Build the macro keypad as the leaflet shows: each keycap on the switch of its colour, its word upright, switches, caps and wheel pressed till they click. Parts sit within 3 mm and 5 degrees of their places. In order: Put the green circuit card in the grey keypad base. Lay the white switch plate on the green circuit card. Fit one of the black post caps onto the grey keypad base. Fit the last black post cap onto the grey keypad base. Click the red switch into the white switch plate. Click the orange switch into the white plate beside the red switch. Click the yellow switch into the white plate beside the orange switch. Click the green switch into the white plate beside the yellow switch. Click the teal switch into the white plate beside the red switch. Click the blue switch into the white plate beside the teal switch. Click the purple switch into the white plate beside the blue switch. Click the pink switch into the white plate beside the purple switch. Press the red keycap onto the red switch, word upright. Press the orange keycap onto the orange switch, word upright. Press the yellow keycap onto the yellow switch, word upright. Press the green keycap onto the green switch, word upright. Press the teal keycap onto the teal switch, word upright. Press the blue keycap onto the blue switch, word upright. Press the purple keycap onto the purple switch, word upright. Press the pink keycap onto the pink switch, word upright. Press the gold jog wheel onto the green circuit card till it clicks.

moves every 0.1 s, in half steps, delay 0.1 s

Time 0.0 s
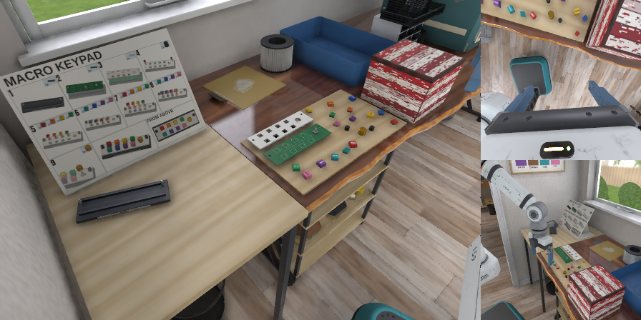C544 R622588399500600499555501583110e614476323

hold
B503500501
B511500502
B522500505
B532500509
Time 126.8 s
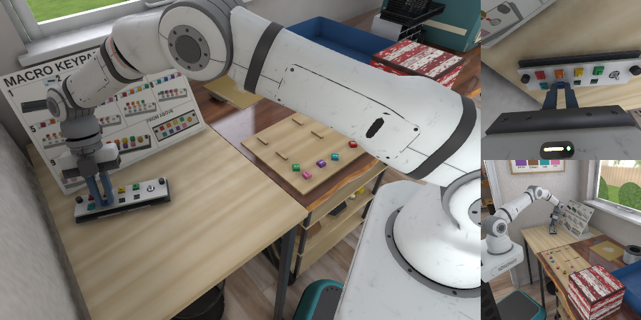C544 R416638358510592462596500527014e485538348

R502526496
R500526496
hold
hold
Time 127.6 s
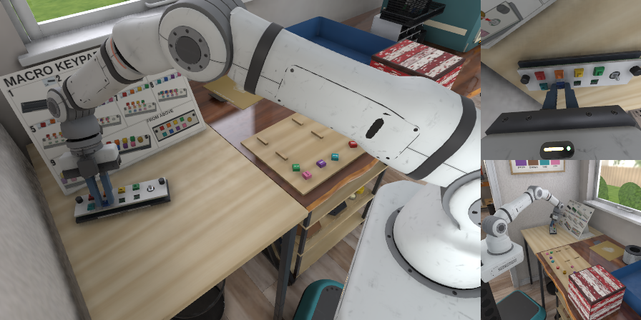C544 R416638358510592462596500527014e485538348

hold
R500496500500500500510
R500496500500500500506
hold
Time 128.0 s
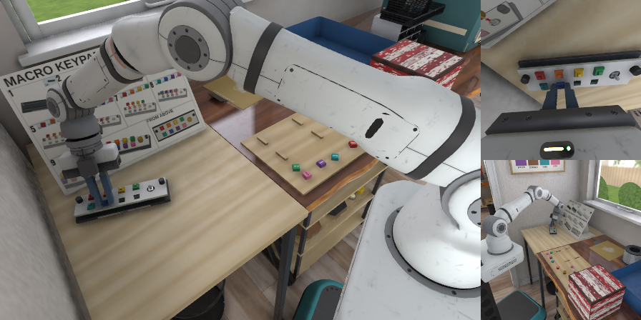C544 R416637358510592462596500527021e485538348

hold
hold
hold
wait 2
R502482501
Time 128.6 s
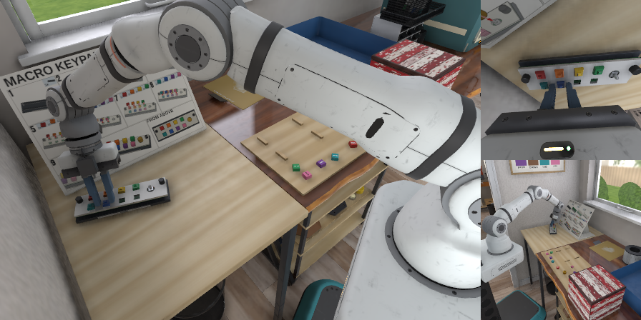C544 R416637358510592462596500527020e485538348

R508466502500500500506
R533460515502498501500
R563466530504494500500
R587480541506492501500
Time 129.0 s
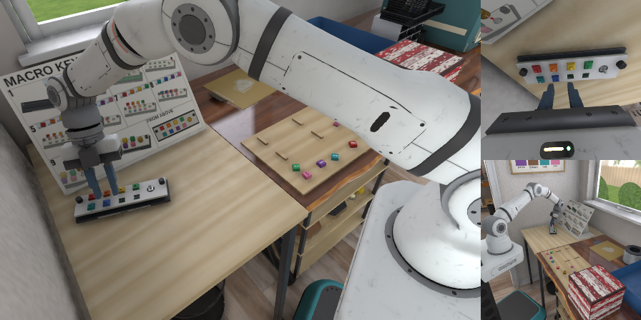C544 R422631361511593464596500528026e490528349

R600492545506492501500
R606500548508492502500
R607500551508492502500
R607500551508492502500
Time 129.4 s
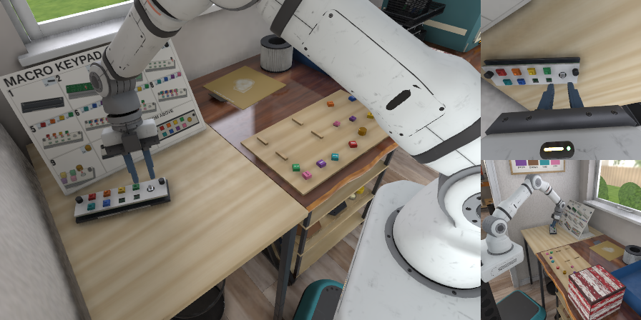C544 R444630371511595469594501534026e501514353

R607500551506492501500
R607500551506492501500
R605500550508492502500
R605500550508492502500
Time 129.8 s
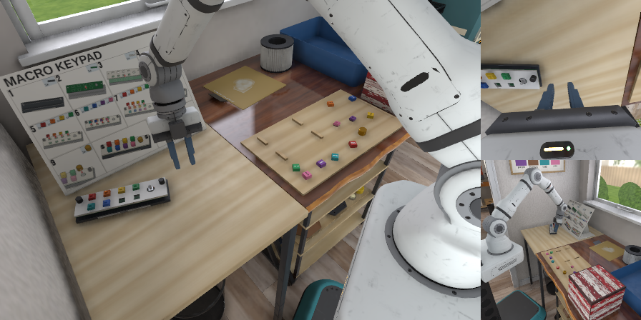C544 R466630381510596474592501539026e512505358

R605500550508492502500
R605500550508492502500
R605500550508492502500
R605500550506492501500
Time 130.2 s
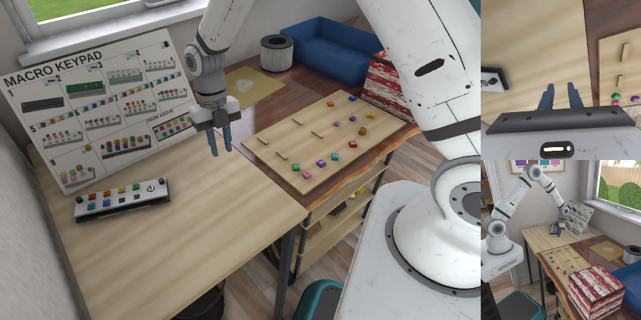C544 R488630392509598480590501544026e524499362

R605500550506492501500
R605500550508492502500
R605500550508492502500
R605500550508492502500
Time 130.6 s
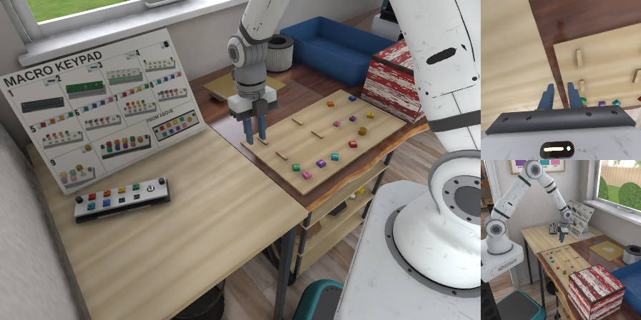C544 R510630402508599485587501550026e536495367

R605500550508492502500
R607500551508492502500
R607500551506494501500
R605500550506492501500
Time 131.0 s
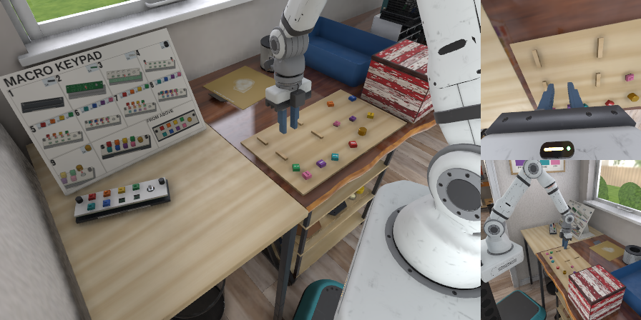C544 R532630413506599490584501554026e548493371

R605500550507492504500
R605500550507492504500
R607498551508492502500
R602500551508492502500
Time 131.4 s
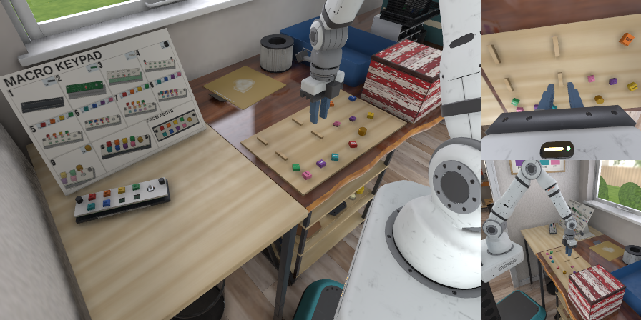C544 R554630423503600495581501559026e561493375

R600500550505494503500
R593506543505494503500
R579512538505494503500
R560520528
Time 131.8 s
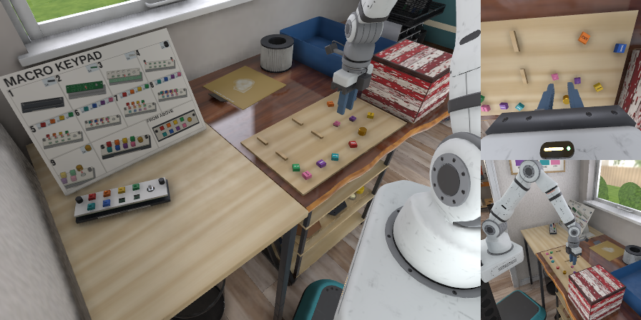C544 R573631432500600499578501563026e573496379

R541524520503496499500
R521524511503498499500
R508520507
R502512501
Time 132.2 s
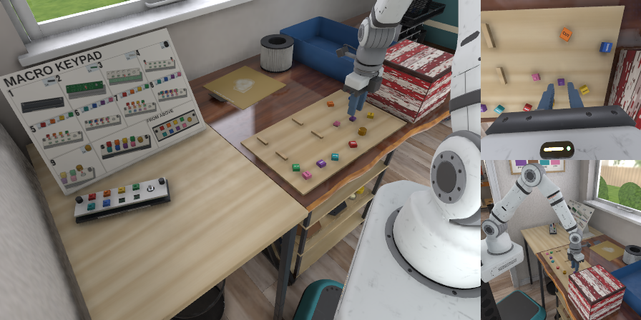C544 R579636435500600500577500564026e576499383

hold
hold
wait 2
R498508499500498500500
R498514499500496500500
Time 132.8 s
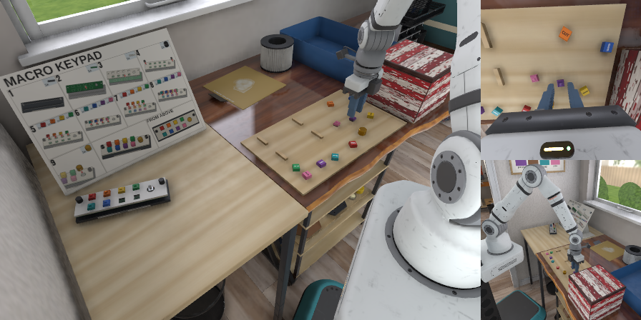C544 R579637435500600500577500564026e576500383

R500518500
R500516500
R500514500
R500508500
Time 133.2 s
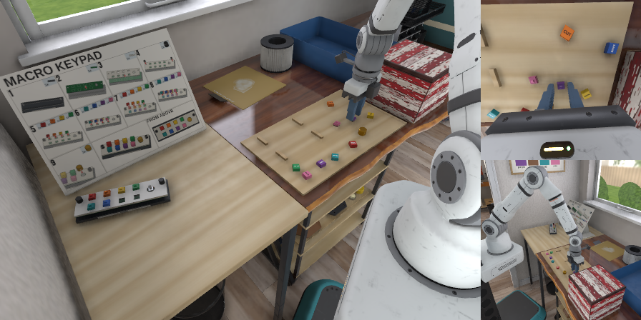C544 R578640435500600500576500565026e576502385

R500504500
hold
R500500500500500500474
hold
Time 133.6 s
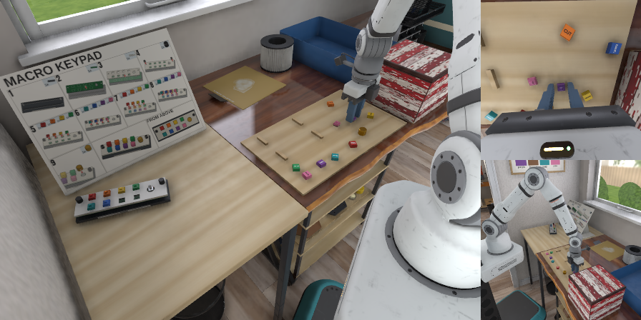C544 R578641435500600500576500565026e576502386

hold
hold
hold
hold
R500484500
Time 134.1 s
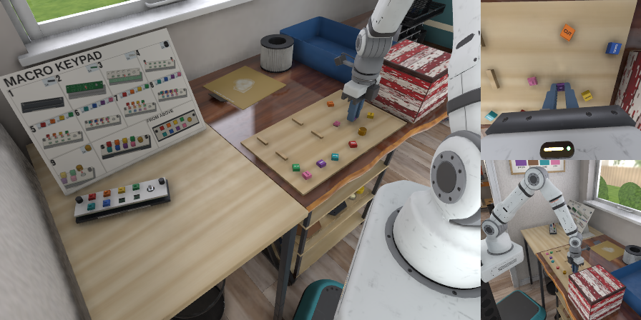C544 R578641435500600500576500565015e576502386

R496466498
R479450489500502500500
R455448478500504500500
R429462468500506500500
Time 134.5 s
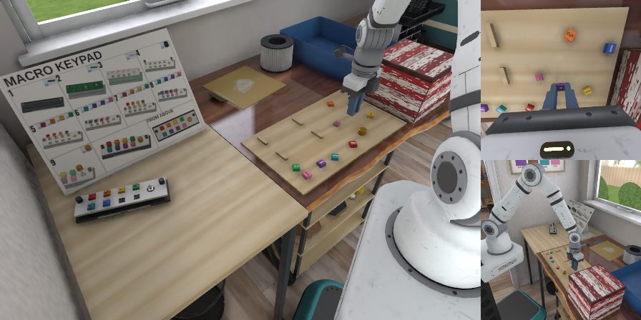C544 R574632433500600501577499564015e573496379

R409482458499508502500
R400496453499508502500
R399500452499508502500
R399500452499508502500
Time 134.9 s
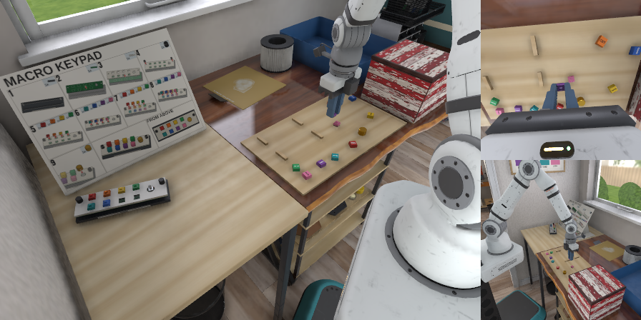C544 R554630424500600500580500560015e562492374

R399500452499508502500
R397500451499508502500
R397500451499508502500
R400500450499508502500
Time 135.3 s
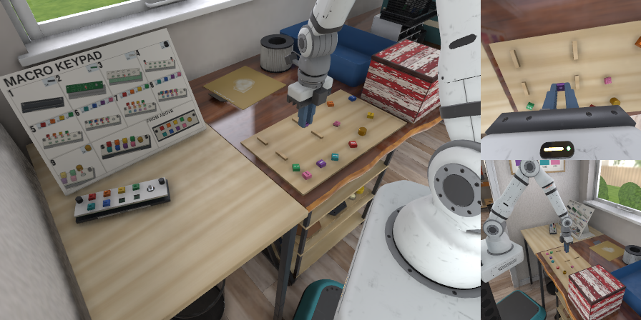C544 R533630413500600500584500555015e551491369

R400500450499508502500
R399498452499508502500
R399500452499508502500
R399500452499508502500
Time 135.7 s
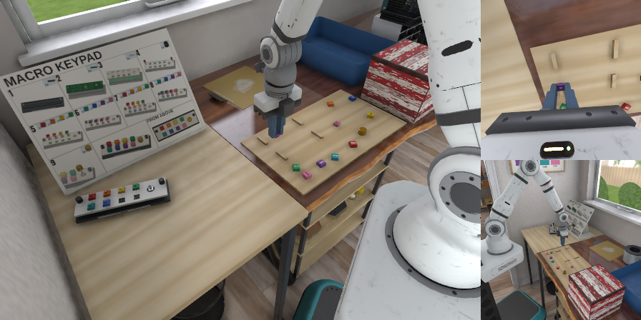C544 R512630403500600500587500550015e539491363

R399500452499508502500
R396498453499508502500
R397500451499508502500
R399500452499508502500
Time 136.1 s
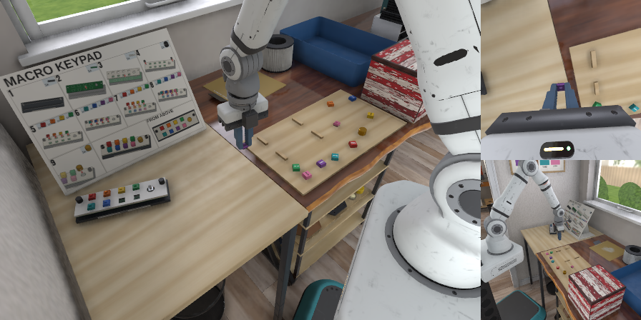C544 R491630393500600500589500545015e528493356

R399500452499510502500
R399498452500510500500
R399500452500508500500
R399500452499508502500
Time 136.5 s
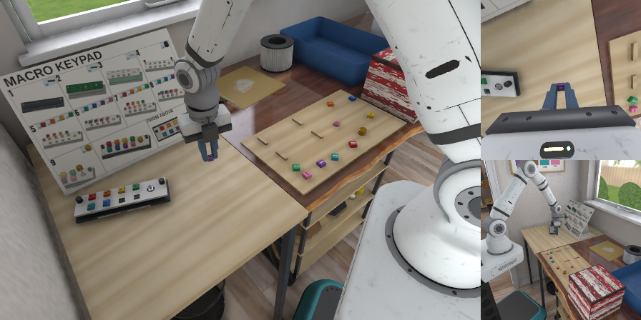C544 R469630383501600500592499539015e517497350

R400500453499508502500
R399498452499508502500
R400498450499508502500
R401500451499508502500
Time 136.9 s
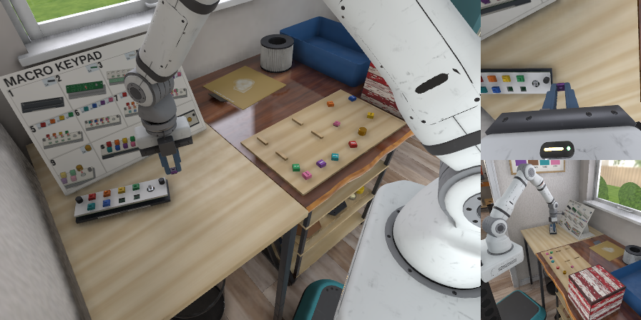C544 R448630372500600500594500533015e506503344

R404500455499508502500
R414502458500506500500
R426504464500506500500
R441510470
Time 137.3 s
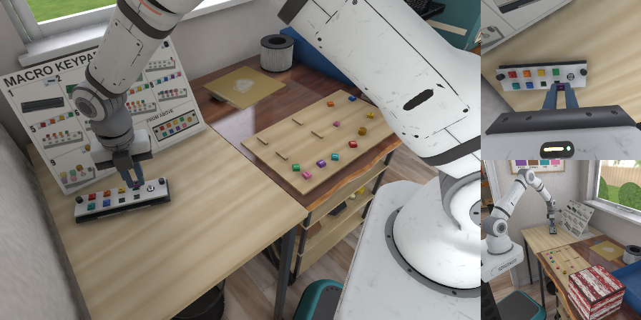C544 R430631363501600500596499528015e497511339

R457516479499502502500
R474516488499502502500
R488514496
hold
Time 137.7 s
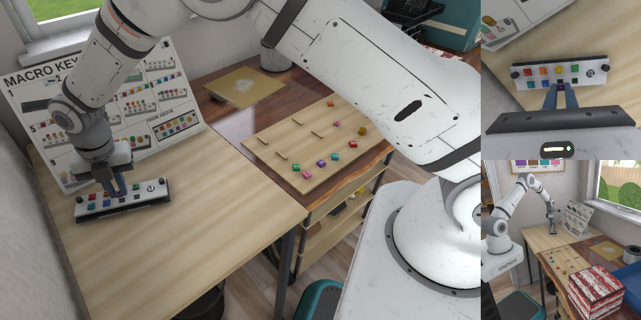C544 R424634360500600500596500527015e493516338

R500504500
R500500500
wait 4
R500506500
R500514500
